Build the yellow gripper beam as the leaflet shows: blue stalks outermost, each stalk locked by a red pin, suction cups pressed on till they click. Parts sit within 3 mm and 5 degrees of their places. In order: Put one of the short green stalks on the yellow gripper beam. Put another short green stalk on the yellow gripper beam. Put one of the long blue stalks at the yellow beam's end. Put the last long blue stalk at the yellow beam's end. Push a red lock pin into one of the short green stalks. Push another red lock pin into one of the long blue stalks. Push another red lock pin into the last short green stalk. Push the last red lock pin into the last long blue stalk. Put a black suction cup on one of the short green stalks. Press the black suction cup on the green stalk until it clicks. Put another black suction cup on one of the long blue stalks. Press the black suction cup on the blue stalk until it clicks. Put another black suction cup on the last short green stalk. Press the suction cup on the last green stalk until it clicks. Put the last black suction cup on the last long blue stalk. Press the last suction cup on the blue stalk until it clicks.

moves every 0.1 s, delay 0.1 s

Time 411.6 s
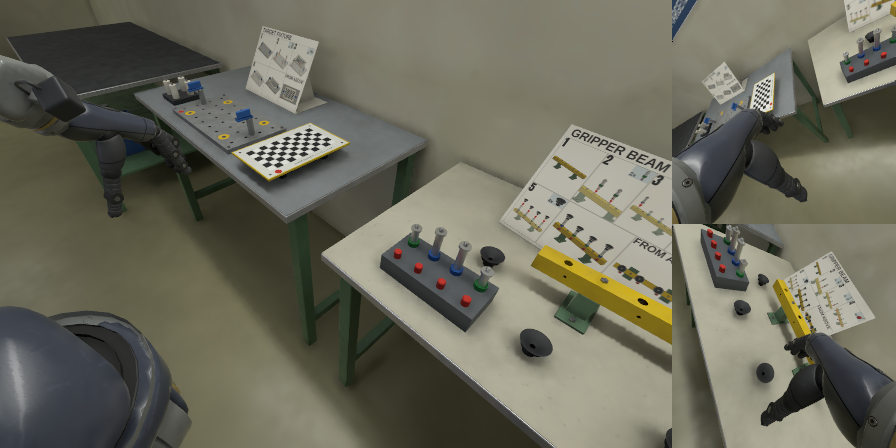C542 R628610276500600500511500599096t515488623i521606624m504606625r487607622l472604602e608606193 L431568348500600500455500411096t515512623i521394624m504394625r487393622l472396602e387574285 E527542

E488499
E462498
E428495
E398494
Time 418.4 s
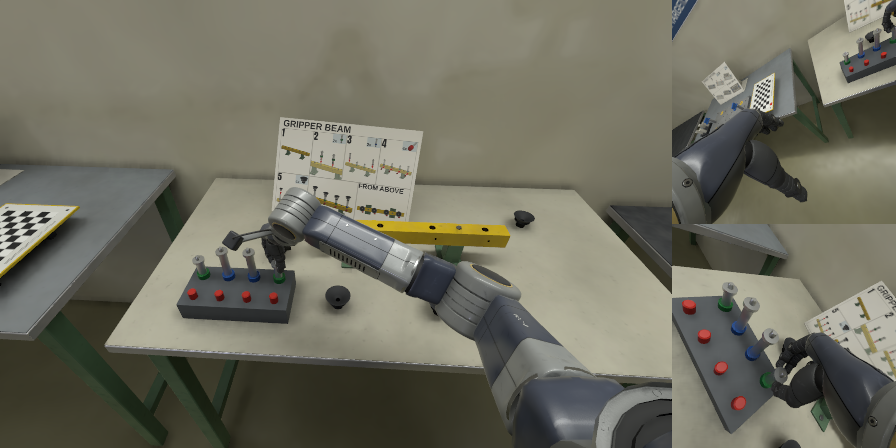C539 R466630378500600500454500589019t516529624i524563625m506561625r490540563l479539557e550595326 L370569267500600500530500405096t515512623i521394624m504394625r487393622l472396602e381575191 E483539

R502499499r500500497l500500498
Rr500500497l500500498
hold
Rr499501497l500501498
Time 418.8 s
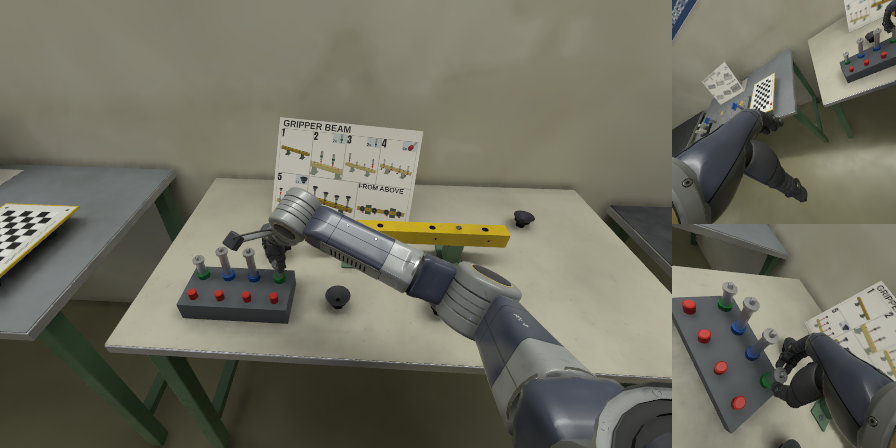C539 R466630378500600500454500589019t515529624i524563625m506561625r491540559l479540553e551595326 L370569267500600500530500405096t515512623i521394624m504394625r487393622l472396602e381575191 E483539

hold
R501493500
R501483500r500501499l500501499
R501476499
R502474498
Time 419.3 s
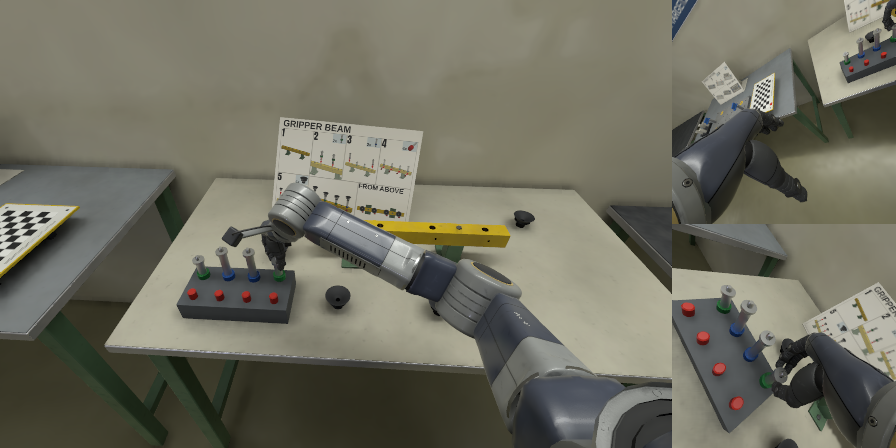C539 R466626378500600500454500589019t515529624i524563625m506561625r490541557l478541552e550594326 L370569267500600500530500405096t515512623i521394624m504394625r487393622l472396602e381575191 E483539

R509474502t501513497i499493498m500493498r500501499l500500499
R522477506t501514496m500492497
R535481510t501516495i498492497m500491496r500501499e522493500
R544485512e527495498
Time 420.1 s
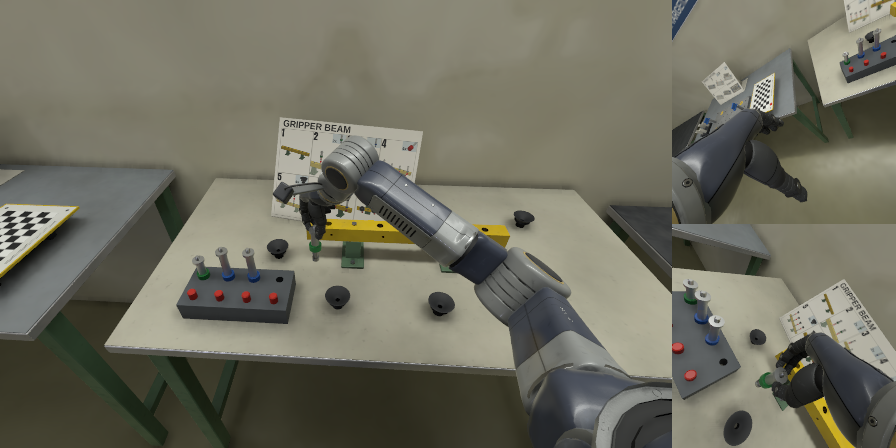C539 R492610386500600500454500589018t515529624i523563625m506561625r490543556l478542551e568589325 L370569267500600500530500405096t515512623i521394624m504394625r487393622l472396602e381575191 E483539

R548488514e524496492
R548488514
R548488514
R548488514
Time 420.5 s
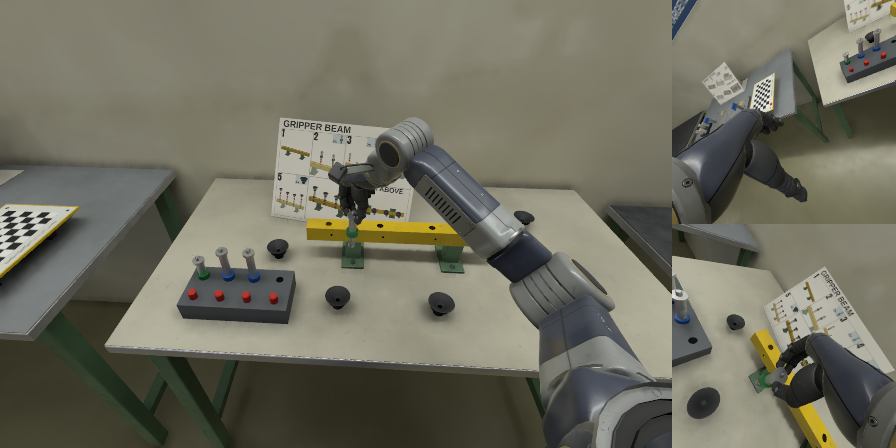C539 R513605393500600500454500589018t515529624i523563625m506561625r490543556l478542551e578588322 L370569267500600500530500405096t515512623i521394624m504394625r487393622l472396602e381575191 E483539

R548487514
R548488513e516489495
R548488513
R548487514
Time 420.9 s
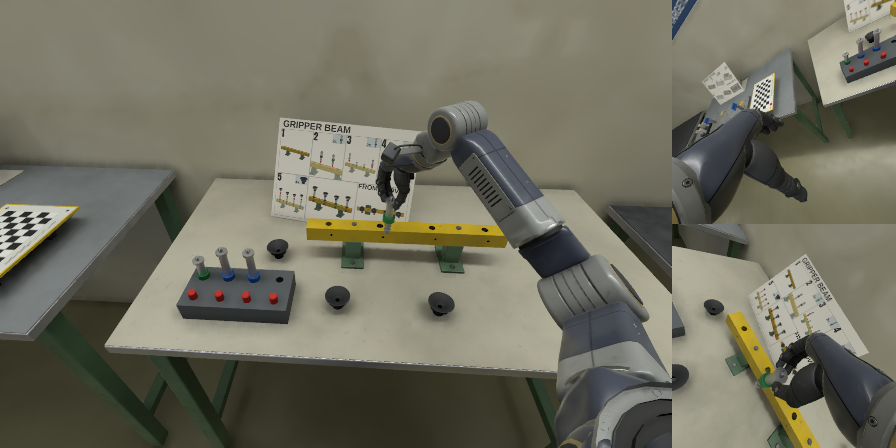C539 R534600400500600500454500589018t515529624i523563625m506561625r490543556l478542551e585584319 L370569267500600500530500405096t515512623i521394624m504394625r487393622l472396602e381575191 E483539

R546489513
R544492512
R535498510
R522508506
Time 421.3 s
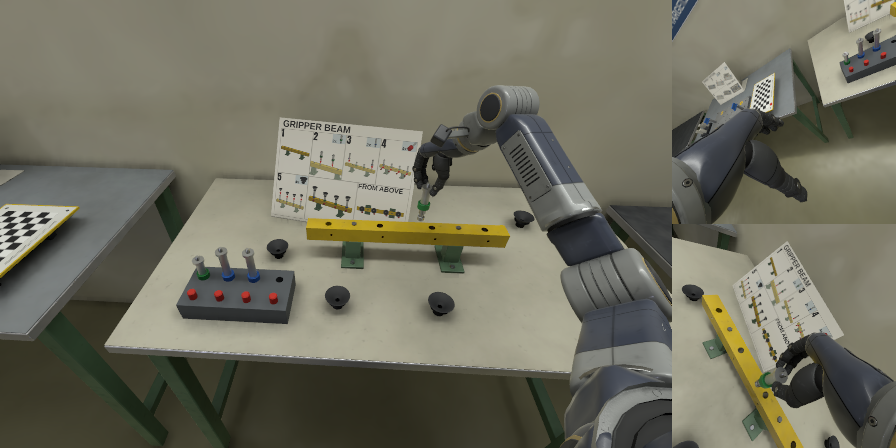C539 R553596406499600500454500589018t515529624i523563625m506561625r490543556l478542551e588580318 L370569267500600500530500405096t515512623i521394624m504394625r487393622l472396602e381575191 E483539

R511510502
R504505500e502501498
Re502497499
hold
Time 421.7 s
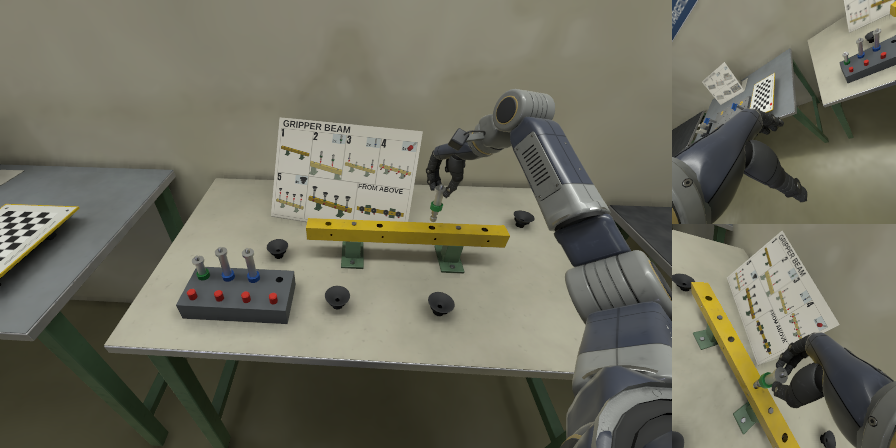C539 R558599407499600500454500589018t515529624i523563625m506561625r490543556l478542551e589580317 L370569267500600500530500405096t515512623i521394624m504394625r487393622l472396602e381575191 E483539

hold
R500500499
R500500499
R499500499
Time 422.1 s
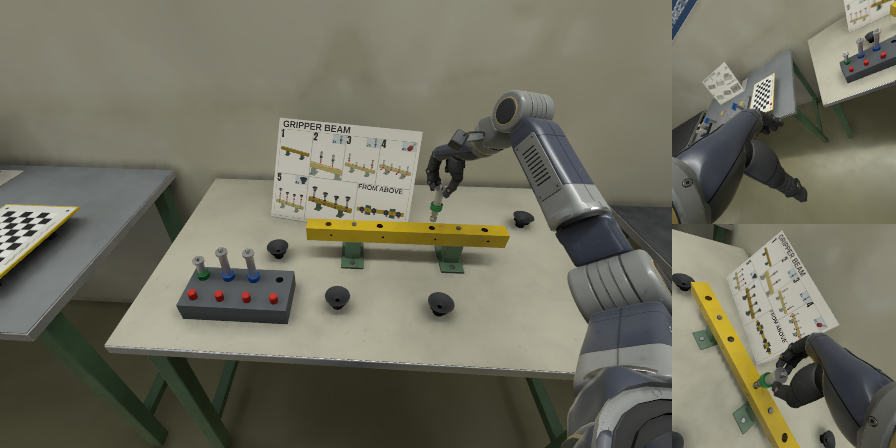C539 R558599407500600500454500589018t515529624i523563625m506561625r490543556l478542551e589581317 L370569267500600500530500405096t515512623i521394624m504394625r487393622l472396602e381575191 E483539

R499500499
hold
hold
hold
R502503500
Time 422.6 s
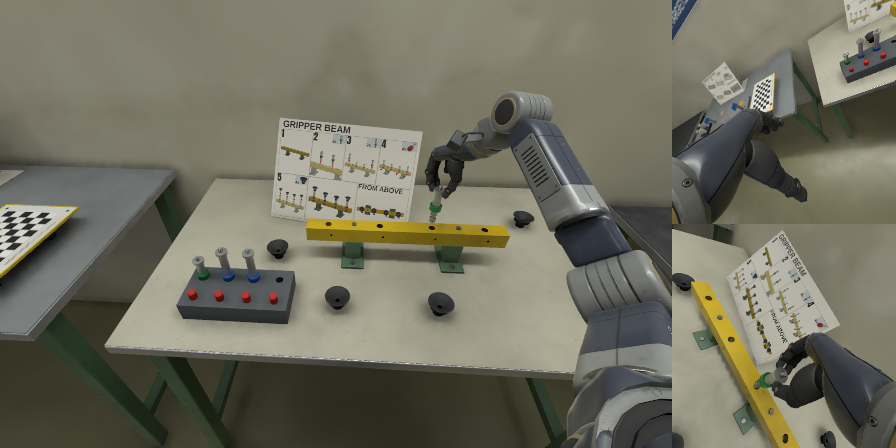C539 R557600407500600500454500589018t515529624i523563625m506561625r490543556l478542551e589581317 L370569267500600500530500405096t515512623i521394624m504394625r487393622l472396602e381575191 E483539

R503506501
R503508502
R503507502t500515496i499492498
hold
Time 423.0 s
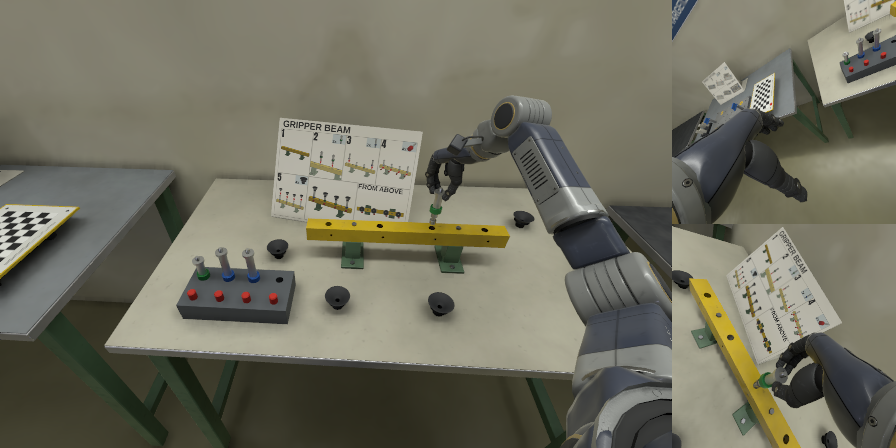C539 R558603408500600500454500589018t515529624i523563625m506561625r490543556l478542551e588582317 L370569267500600500530500405096t515512623i521394624m504394625r487393622l472396602e381575191 E483539

R501500499
hold
hold
hold
hold
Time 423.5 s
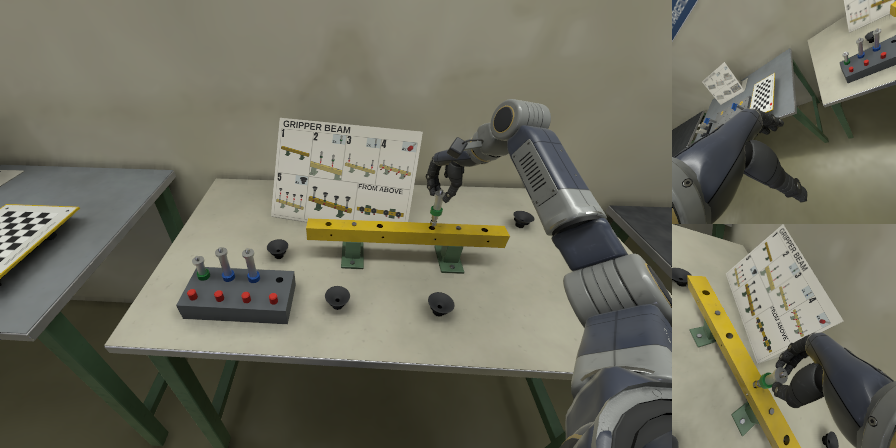C539 R558603409500600500454500589018t515529624i523563625m506561625r490543556l478542551e588582317 L370569267500600500530500405096t515512623i521394624m504394625r487393622l472396602e381575191 E483539

R501498499
hold
hold
hold
R500500498
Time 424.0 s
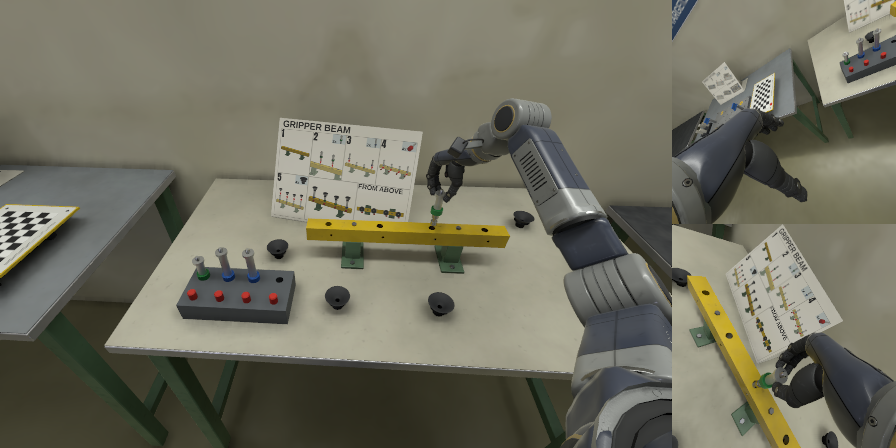C539 R559603409500600500454500589018t515529624i523563625m506561625r490543556l478542551e588582317 L370569267500600500530500405096t515512623i521394624m504394625r487393622l472396602e381575191 E483539

R499502498
R499503498
R499503498
R500503499
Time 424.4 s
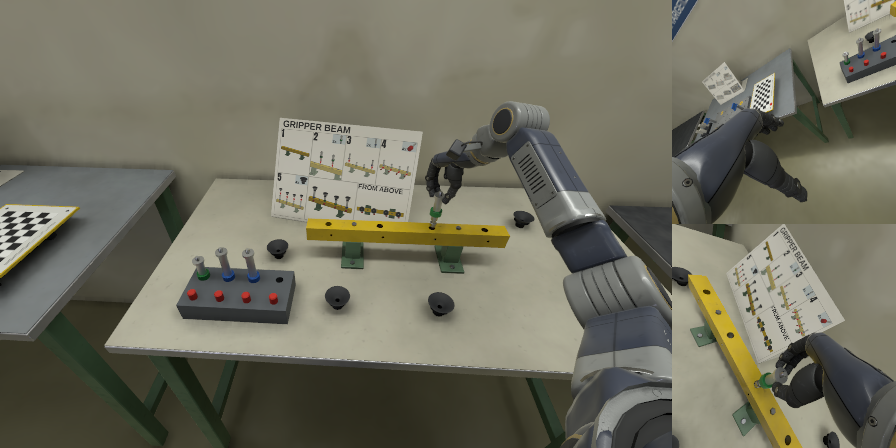C539 R558604408500600500454500589018t515529624i523563625m506561625r490543556l478542551e588583317 L370569267500600500530500405096t515512623i521394624m504394625r487393622l472396602e381575191 E483539

R500503500
R500504500
R500505499
R501505499
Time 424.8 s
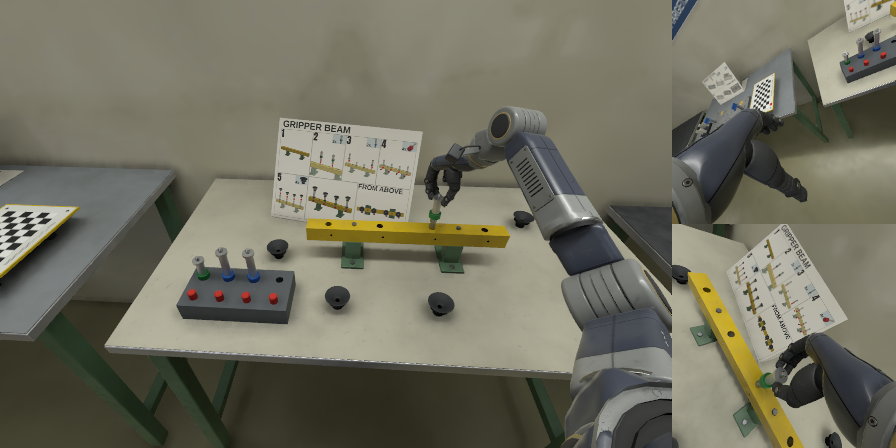C539 R558607409500600500454500589018t515529624i523563625m506561625r490543556l478542551e588584317 L370569267500600500530500405096t515512623i521394624m504394625r487393622l472396602e381575191 E483539

R501504498
R500504498
R500505498
R500505498
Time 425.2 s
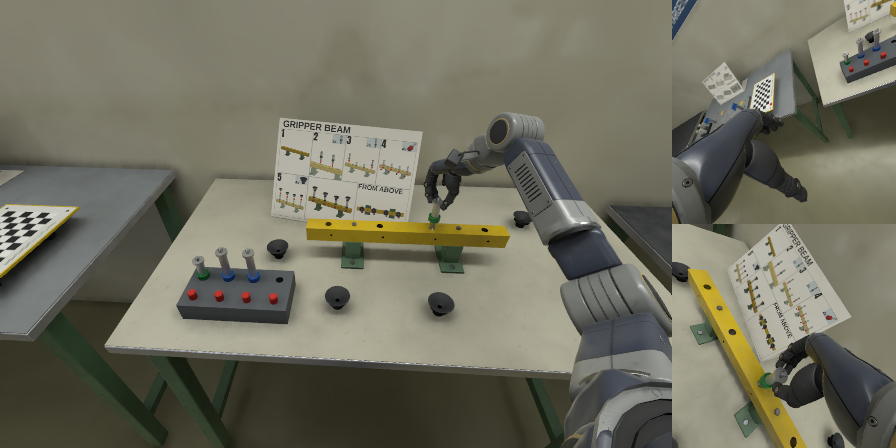C539 R558609408500600500454500589018t515529624i523563625m506561625r490543556l478542551e588586316 L370569267500600500530500405096t515512623i521394624m504394625r487393622l472396602e381575191 E483539

R501504498
R501504499
R500505499
R500505499
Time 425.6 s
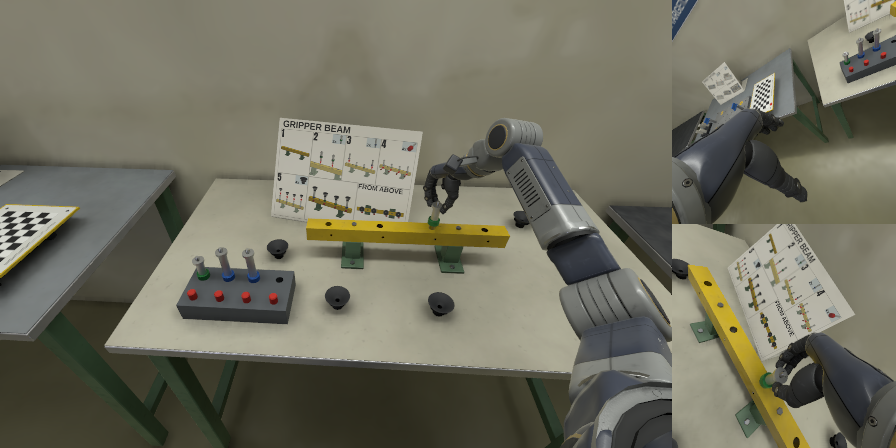C539 R558612408500600500454500589018t515529624i523563625m506561625r490543556l478542551e588588316 L370569267500600500530500405096t515512623i521394624m504394625r487393622l472396602e381575191 E483539

R500505499
R500504499
R500504498
R500504498
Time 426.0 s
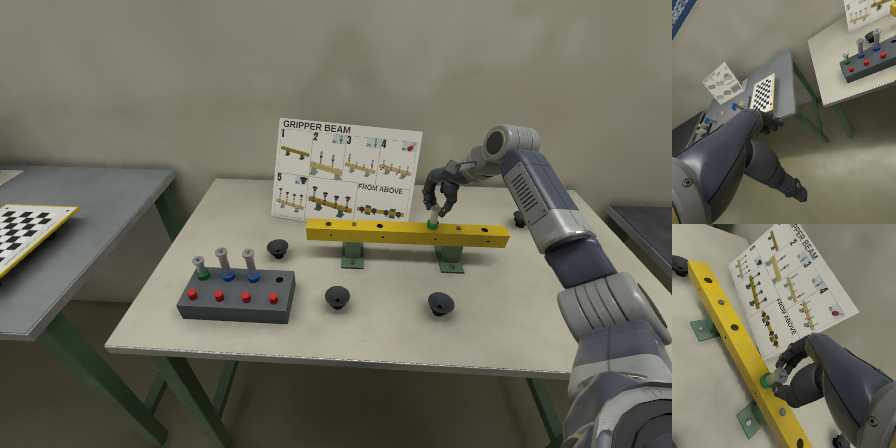C539 R558614408500600500454500589018t515529624i523563625m506561625r490543556l478542551e588589315 L370569267500600500530500405096t515512623i521394624m504394625r487393622l472396602e381575191 E483539

hold
hold
Rt502516496
hold
Rt501509498i500496499m500496499
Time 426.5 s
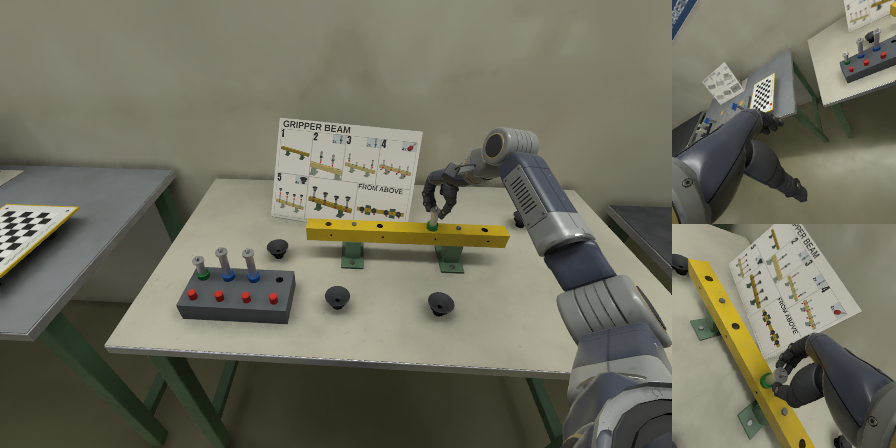C539 R558615408500600500454500589018t515529624i523563625m506561625r490543556l478542551e588589315 L370569267500600500530500405096t515512623i521394624m504394625r487393622l472396602e381575191 E483539

R501498499t500501500i500499500m500499500
Rt500499500i500501500m500501500
R500498499t500498500i499503500m500503500
Rt500497499i500504499m500504499
